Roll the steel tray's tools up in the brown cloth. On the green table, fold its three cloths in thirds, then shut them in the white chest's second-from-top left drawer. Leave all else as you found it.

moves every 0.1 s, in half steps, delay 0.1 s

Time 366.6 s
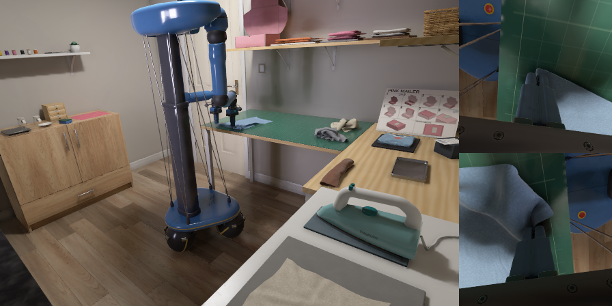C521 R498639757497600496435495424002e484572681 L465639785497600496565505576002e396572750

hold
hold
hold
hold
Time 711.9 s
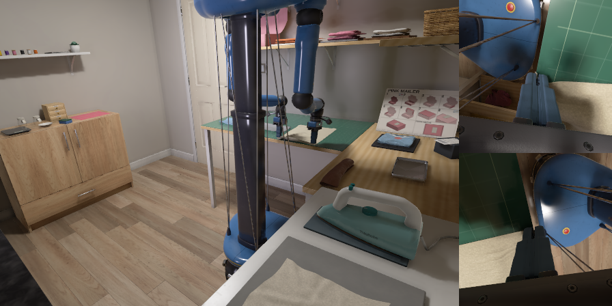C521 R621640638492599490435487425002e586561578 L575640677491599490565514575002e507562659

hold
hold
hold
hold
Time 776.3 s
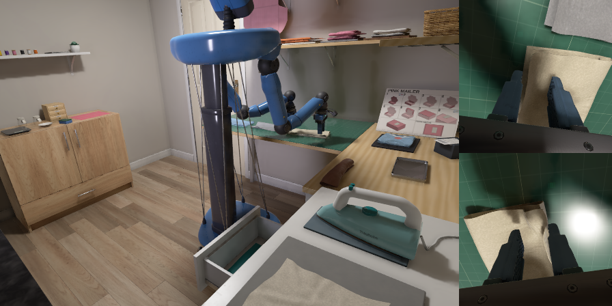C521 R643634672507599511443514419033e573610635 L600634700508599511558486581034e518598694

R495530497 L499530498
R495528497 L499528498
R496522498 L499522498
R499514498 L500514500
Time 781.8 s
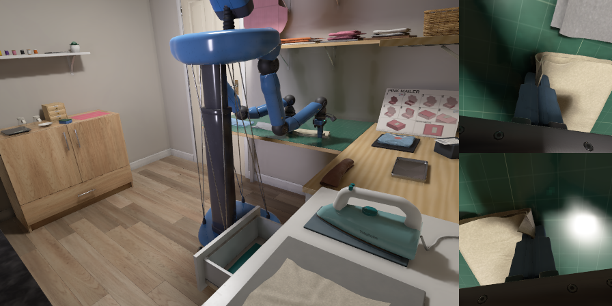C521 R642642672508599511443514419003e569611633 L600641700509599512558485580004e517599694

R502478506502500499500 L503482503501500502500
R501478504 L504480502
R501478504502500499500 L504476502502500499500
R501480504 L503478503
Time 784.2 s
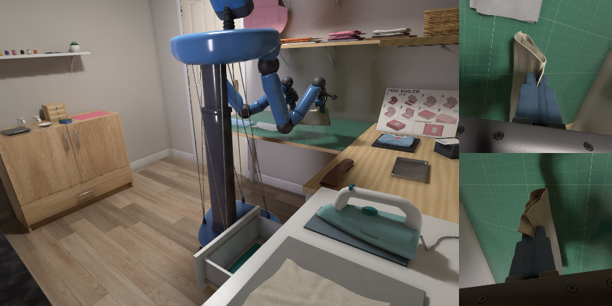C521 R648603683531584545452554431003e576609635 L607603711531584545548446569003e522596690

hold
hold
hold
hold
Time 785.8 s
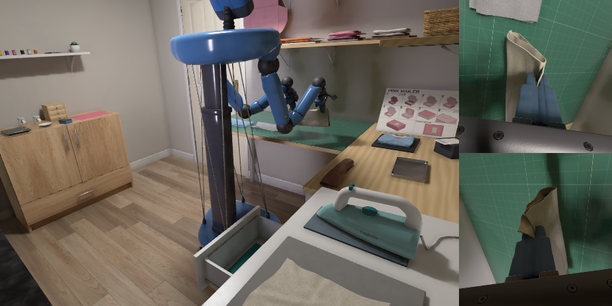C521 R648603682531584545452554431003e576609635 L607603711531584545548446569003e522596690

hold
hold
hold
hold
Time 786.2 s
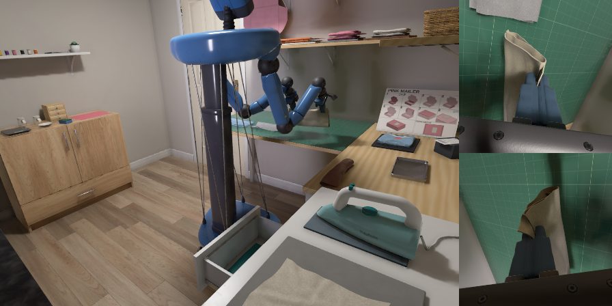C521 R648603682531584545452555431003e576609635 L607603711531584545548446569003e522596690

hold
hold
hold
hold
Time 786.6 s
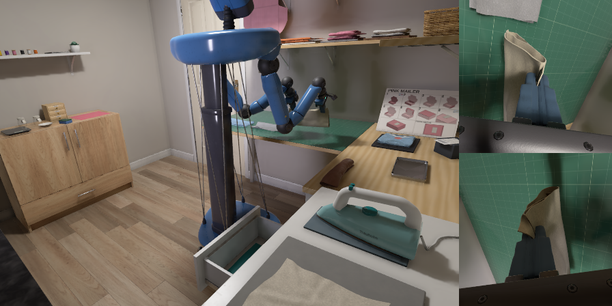C521 R648603682531584545452554431003e576609635 L607603711531584545548446569003e522596690

hold
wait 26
R474500519500502500500 L475500521500502500500
R448500538 L451500541
R436498545498502501500 L440500550500502500500
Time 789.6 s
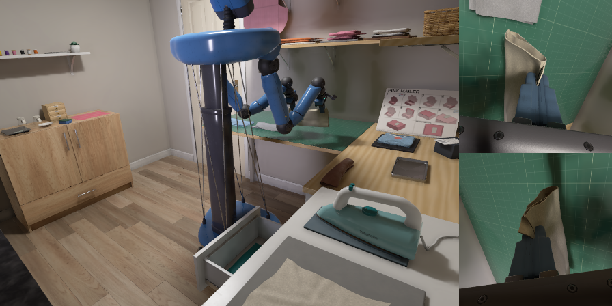C521 R646603684531584545451554432003e575609635 L605603713531584544549446569003e520597691

R436496545498502501500 L439498551498504501500
R439500546500502500500 L442500549
R441500544500502500500 L443500547500502500500
R439500543500502503500 L445500546500502500500
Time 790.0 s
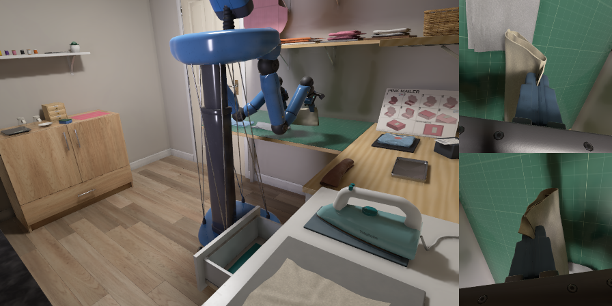C521 R632603694532584543450554432003e568611637 L592603724532585543550447568003e511603696

R439500543500504503500 L443500547500502503500
R441498544 L443500547500502503500
R441498544500502500500 L442500549500502500500
R439500543500502500500 L440500547500504500500
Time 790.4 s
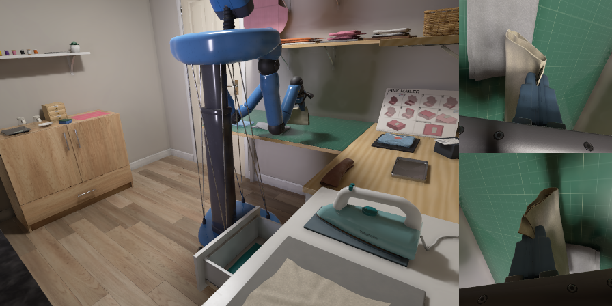C521 R619603704532585542448553433003e564611639 L580603734532585542552447567003e502607700

R439500543500502500500 L443498547
R439500543498502501500 L443498547500502503500
R441500544500502503500 L443500547
R441500544500502503500 L443500547500502500500
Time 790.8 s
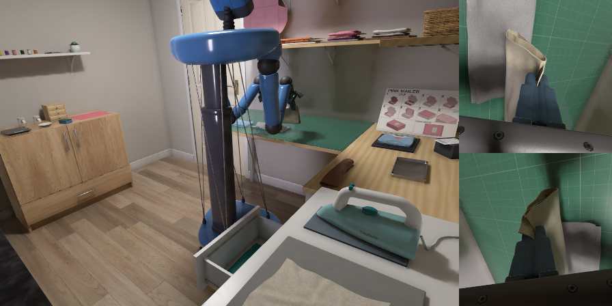C521 R606603713533585540447552433003e561611642 L567603745533585540554448566003e494609703

R444498542500502500500 L448500544500502500500
R464498525 L468500527
L489498509
R502500499
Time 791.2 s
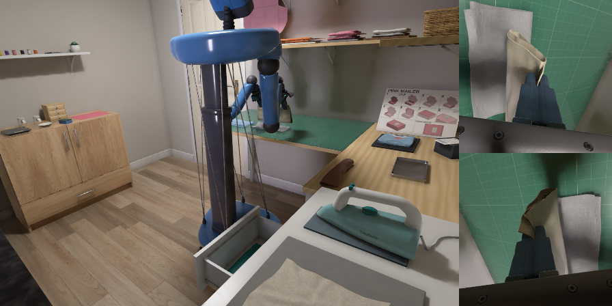C521 R594603722533586539446552434003e558610646 L556603754533586539555448566003e488610704

hold
hold
hold
B499500499
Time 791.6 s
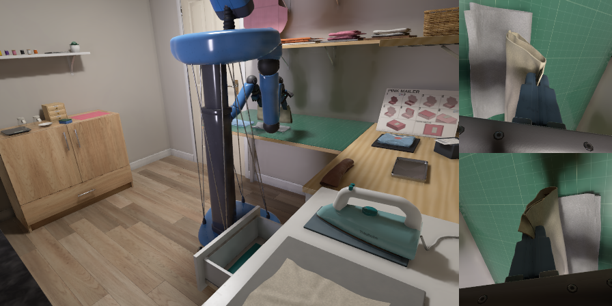C521 R595603722533586540445552434003e558610646 L556603753533586540555448566003e488610704

B495500493
B489499482
B481498469
B474498458
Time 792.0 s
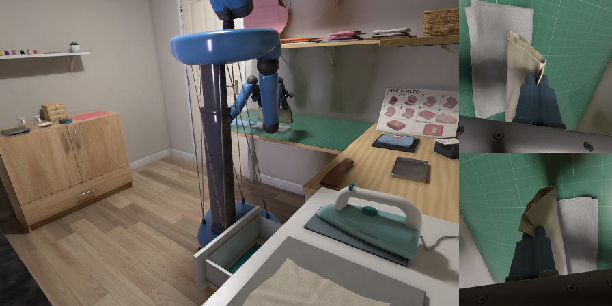C521 R595603718534586539444551435003e557610643 L558603751534586539556449565003e489610703

B467498449
B462497440
B458497433
B456498428
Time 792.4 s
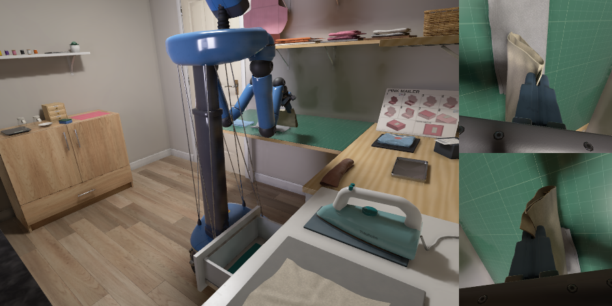C521 R597603686540586532433552446003e544610616 L566603725540586532567448554003e489610689

B454499426
B453499424
B454498425
B456498428
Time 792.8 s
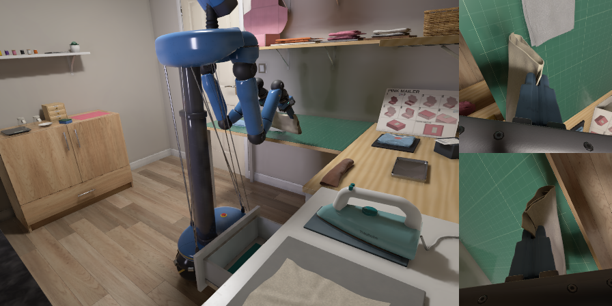C521 R592603651546586524424552461003e529610596 L569603696546586524576448539003e487610677

B459498433
B463498440
B469498448
B475498458
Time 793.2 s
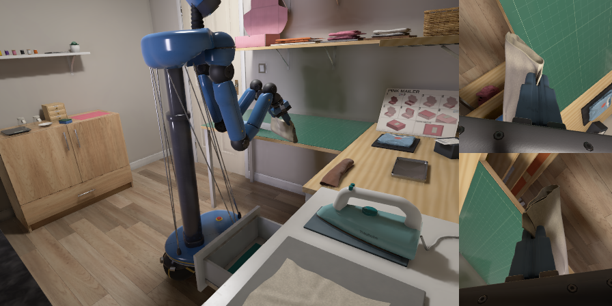C521 R579603617550585514418552478003e506610576 L567602665550586514583448522003e483610664

R502500502500502502500 B481498468
B488499480
B495499492
R504502503 B499497494
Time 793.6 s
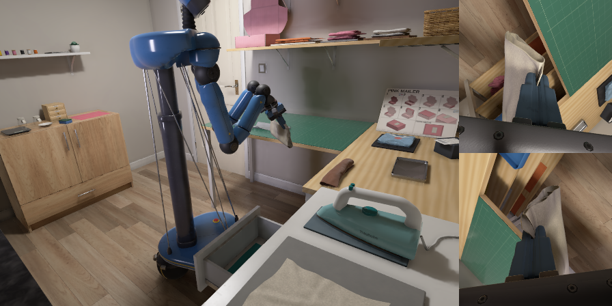C521 R571602601551586508415552487003e494610569 L563602651551585509584448514003e480610659

B500493486
B500487474
B499482464
B498477455
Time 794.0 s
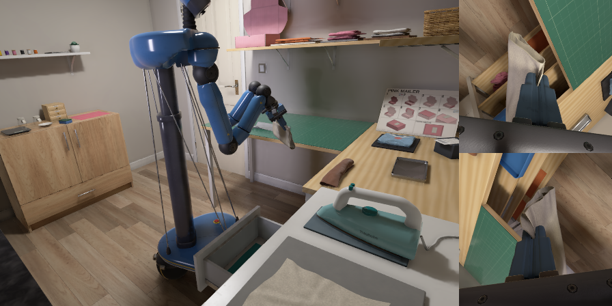C521 R571603592551586504414551492003e492610560 L566603641551586505585448509003e484610651

B497473446
B496470439
B496468433
B496465428
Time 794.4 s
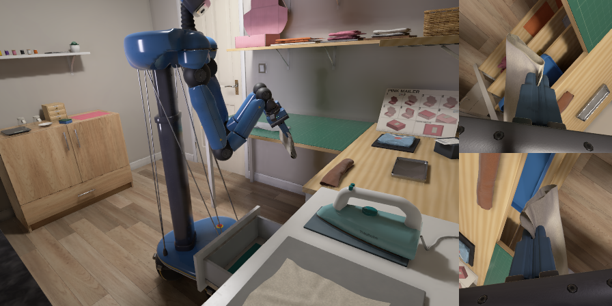C521 R568603562551586497414551504003e486610546 L570603612552586498586448496003e490610636

B496463424
B495462423
B495462422
B496463423
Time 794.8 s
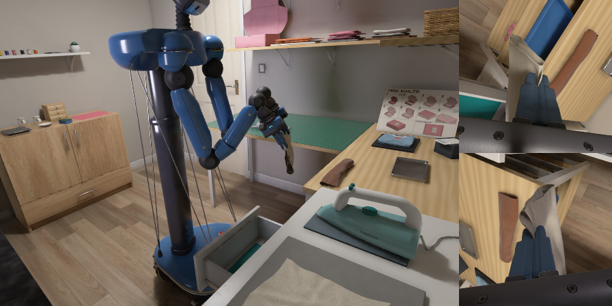C521 R554603520549586486417551524003e470610522 L568603568550586486583449477003e495610610

B496464425
B496466430
B496469435
B497472442
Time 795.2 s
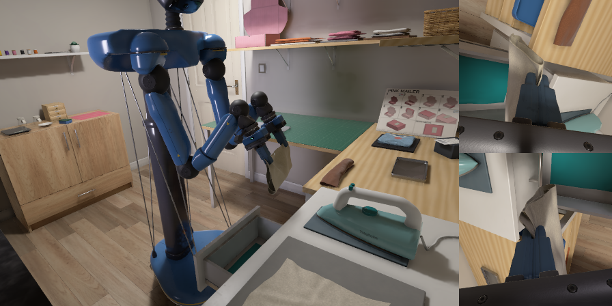C521 R531603481545586475425551542003e450610503 L555603525545586475575448458003e494610582

B498475449
B499479458
B499485468
B499490478
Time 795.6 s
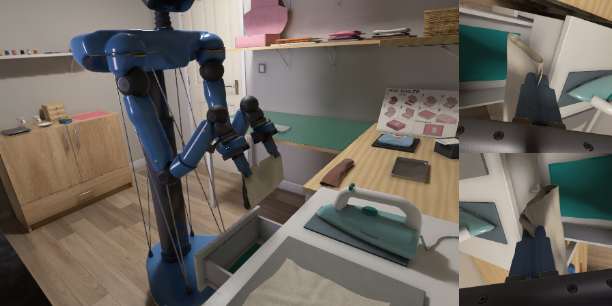C521 R508603456540586468434551554003e431610491 L540603495540586468567448446003e489610561

B500495488
hold
hold
hold
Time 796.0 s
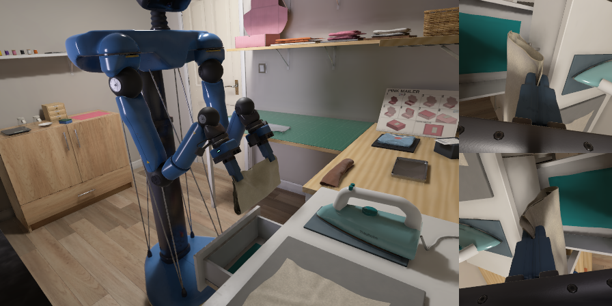C521 R504603453539586466435551556003e429610490 L537603490539586466565448444003e489610559

L500500500500502500500
hold
hold
hold
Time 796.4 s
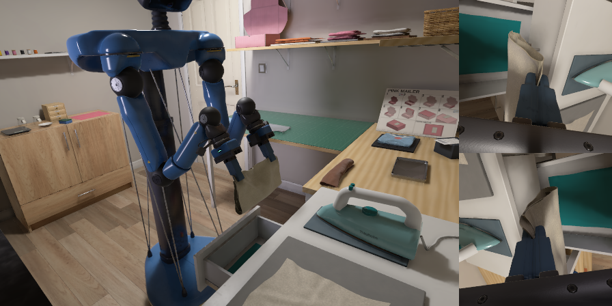C521 R504603453539586466435551556003e429610490 L537603491539586466565448444003e489610559

hold
hold
R509532492 L508532493
R518566487 L518566487
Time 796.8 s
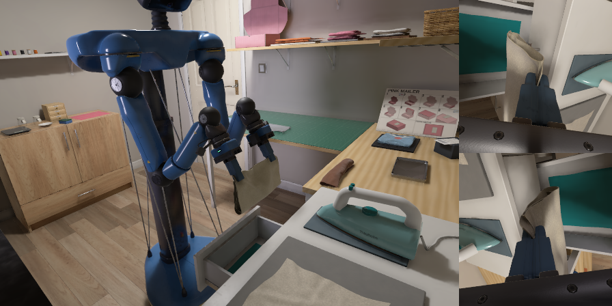C521 R504603453539586466435551556003e429610490 L537603491539586466565448444003e489610559

R521578484 L521578484
R521576484 L521576484
R521578484 L521576484
R521576484 L521576484
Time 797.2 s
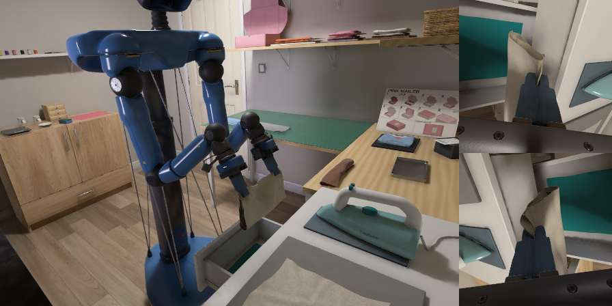C521 R509620449538586466435551556003e422612492 L542621487539586466565449444003e486612567

R521576484 L521576484
R521576484 L521576484500498500500
R521576482499498498500 L521576484
R520576483 L521574484
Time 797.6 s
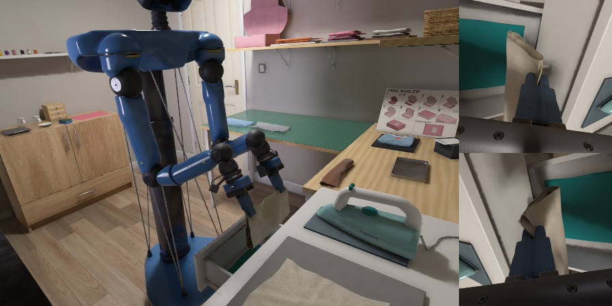C521 R513635446538586466435551556003e421612493 L546636484539586467565449444003e485612568

R519574486 L519574486
R518572487 L518572487
R515566490 L513566491
R511562491 L509560492
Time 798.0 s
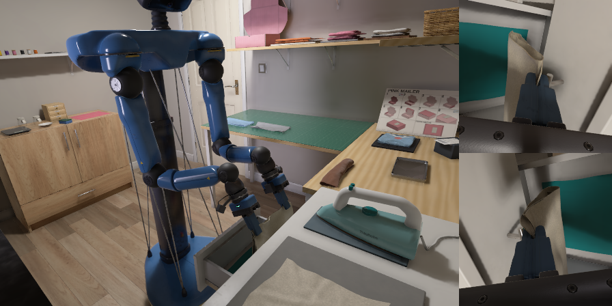C521 R518654442539586466435552556003e422612492 L551654480539586467565449444003e486612567

R508558493501502502500 L508558493502500499500
R505556496 L506556495
R505556496 L505556496
R506556495498500501500 L505556496501500502500
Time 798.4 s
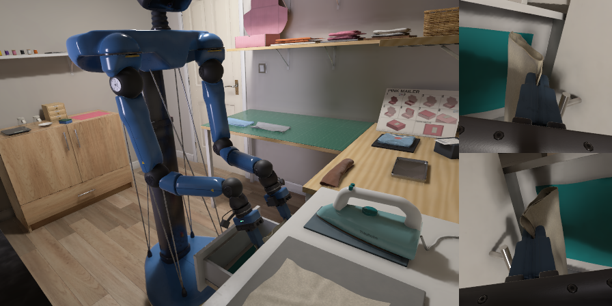C521 R520666441538586467435551556003e424612491 L552666479539586467565449444003e487612566

R506556495 L505556496
R505556496 L506554495
R503552497 L503554497
R500548500501500502500 L500550500503498500500
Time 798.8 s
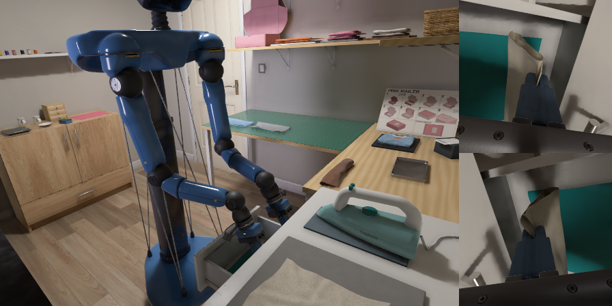C521 R521679440538586466434551556003e427611490 L554679478539586468566450444003e489611563

R492542507502502506500 L494540505504498502500
R488534510504502507500 L488532510507500505500
R483528514504502507500 L483528514508500506500
R480524517504502507500 L480526517510498505500
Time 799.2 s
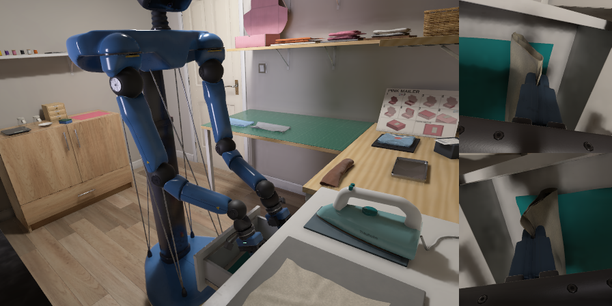C521 R520688441534588467433547557003e430610489 L553688479538588471567452443003e490610560

R478524517504500510500 L479524516508498503500
R480524517504500510500 L479524516507500505500
R482524516505502509500 L482524516508500506500
R482522516507502508500 L483522517509500508500
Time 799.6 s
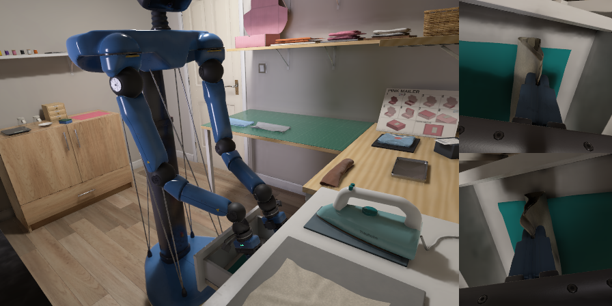C521 R516694444528591469431541559003e430610489 L548694482535591477569458441003e490610560

R483522514508500509500 L483520514508500509500
R483522514506500510500 L482522516507500508500
R483520514505500509500 L482522516508498506500
R483522514507500508500 L482522516508498506500
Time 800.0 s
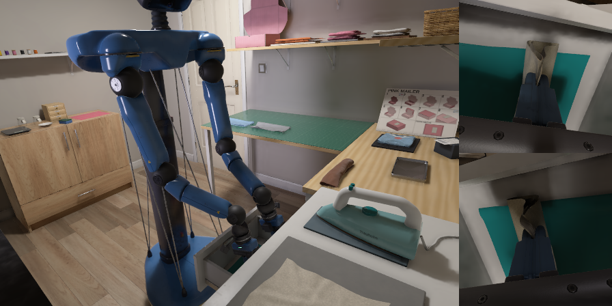C521 R512699448522594473428534561003e431610489 L544699486530594482571466439003e491610559

R483522514507502508500 L483522514507500508500
R482520513505502509500 L483520514507500508500
R489512509 L491512508
hold
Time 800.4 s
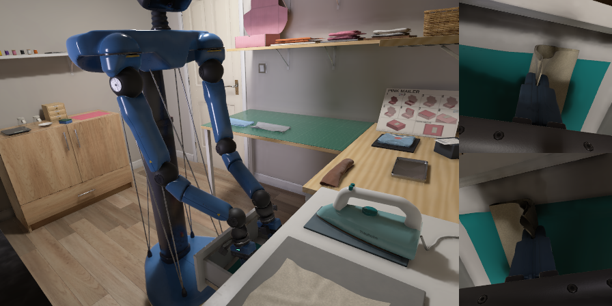C521 R508704451515596478427526563003e433609488 L540704489524596488574474438003e491610557

L500498500501500502500
hold
hold
hold
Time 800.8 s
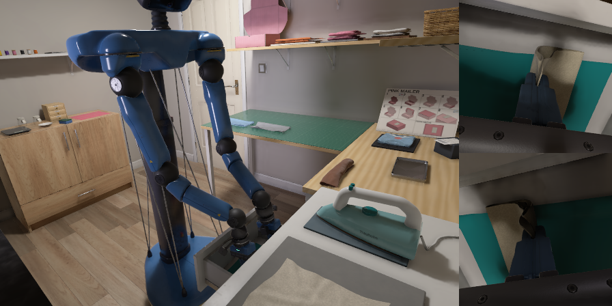C521 R508704451515596478427526563003e433609488 L540704489524596489574475437003e491609557

R498500501
R495504504501500502500 L497504503
R488512508504500505500 L489512509504500502500
R484518512504500507500 L483518514507500505500
R483520514504500507500 L483520514507500505500
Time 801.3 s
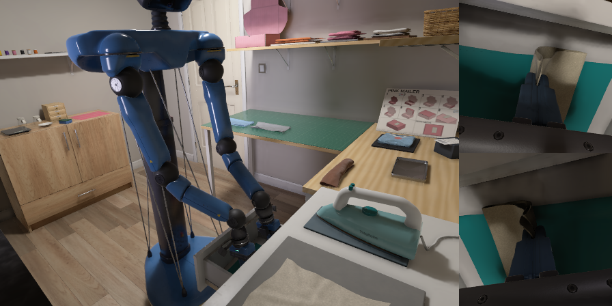C521 R506706452513597479426523563003e434609488 L539706491523597491574476437003e491609556

R483518514502500506500 L483520514507500505500
R483518514504500505500 L482520516505500506500
R482518513505500506500 L483518514504500505500
R485516510 L488514513503500503500
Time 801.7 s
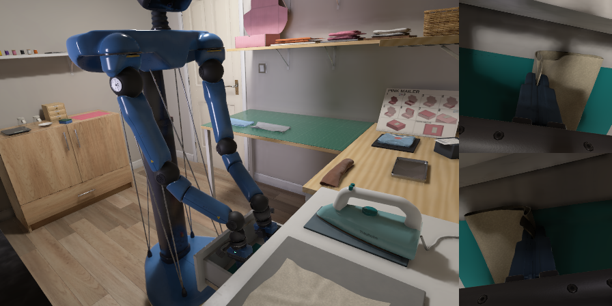C521 R502711455509598482425518564003e435609488 L535711494519598495575482436003e492609555

R488514510503500503500 L489512512503500503500
R486512512503500503500 L489514512503500503500
R488512510503500503500 L488514510503500503500
R487512509 L488512510503500503500
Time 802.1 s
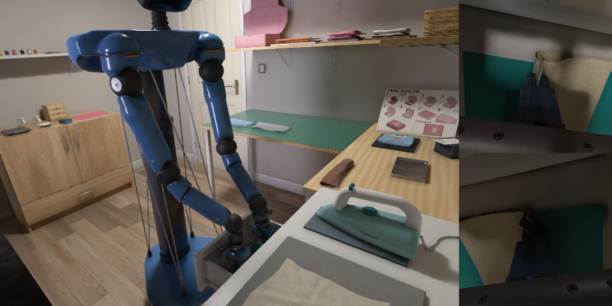C521 R499714458506598484425515564003e435609488 L533714496517598496575485436003e492609555

R492510507501500502500 L489510509
R495506504
hold
hold
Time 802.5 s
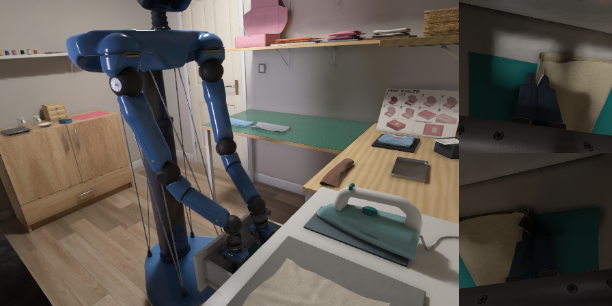C521 R498715459505599484425514564003e435608488 L531715497517599497575485436004e491609556

R498498501501500502510 L497504505504500502510
R498494501501500502509 L495500507504500502508
R498492501501500502500 L495498507503500503500
R498494501503500503517 L495500507503500503517
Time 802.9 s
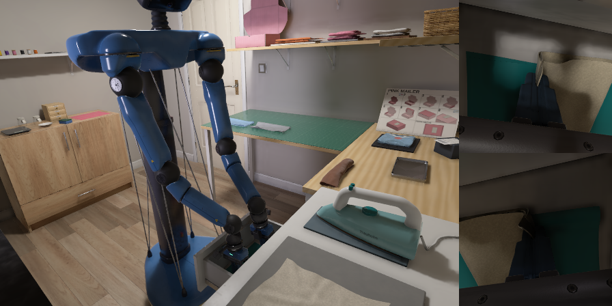C521 R498715459505599485425513564003e435609488 L531714498516599498575486436010e491609556

R495496504504500505500 L497496503504500505500
R495498504504500505516 L494498502504500505516
R494500505504500505500 L494500505504500505500
R492500507504500505500 L492500507505500506500
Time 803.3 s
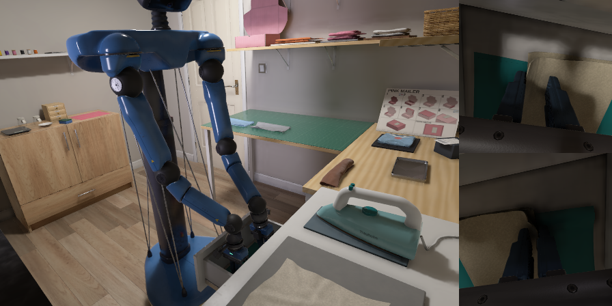C521 R497714460501599488424509565024e435609488 L529714499513599501576491435028e491609555

R489500509505500506500 L491500508507500508500
R488500510507500508500 L488500510507500508500
R487500509508500509500 L488498510507500508500
R487500509506500510500 L488498510507500508500
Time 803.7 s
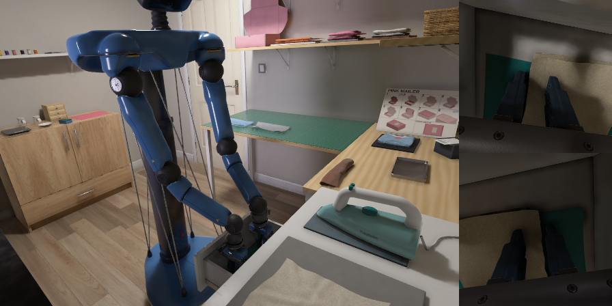C521 R495714462497600492424503565028e435608488 L527714501508600505576497435028e492609555

R488500510507500508500 L488500510507500508500
R489500512507500508500 L488500510507500508500
R492500507 L492500507504500505500
hold
